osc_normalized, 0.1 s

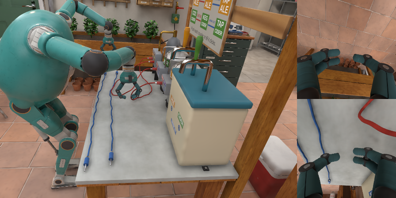R 436 -289 834, 1 -21 -98, 100 7 0, 29, tips 0 -23 129, 12 22 131, -12 22 131. L 382 521 831, -1 20 -98, -100 -6 0, 28, tips 0 23 129, 12 -22 130, -12 -22 130. Base. Camera 280 -1190 1359, 24 83 -49, 97 -24 8

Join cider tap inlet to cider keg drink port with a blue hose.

[0.000, 0.000, 0.000, 0.000, 0.000, 0.000, 0.54, 0.000, 0.000, 0.000, 0.000, 0.000, 0.000, 0.000, 0.000, 0.000, 0.000, 0.000, 0.000, 0.000, 0.000, 0.000, 0.55, 0.000, 0.000, 0.000, 0.000, 0.000, 0.000, 0.000, 0.000, 0.000, -0.005, -0.041, -0.009]
